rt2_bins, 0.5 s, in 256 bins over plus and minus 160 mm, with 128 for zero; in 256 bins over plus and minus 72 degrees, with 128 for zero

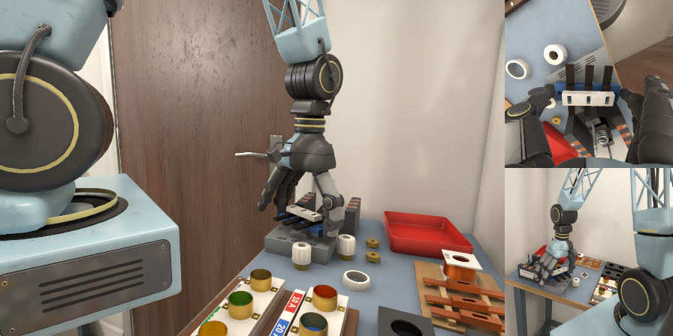R 475 15 67, -1 4 -100, -3 100 4, 116, tips 0 -72 176, 30 103 173, 0 67 178, -30 96 175. Camera 88 -397 264, 53 83 -17, 84 -54 0

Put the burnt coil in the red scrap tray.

0 128 128 138 128 128 128 44 128 126 128 128 140 119 128 132 128 128 146 117
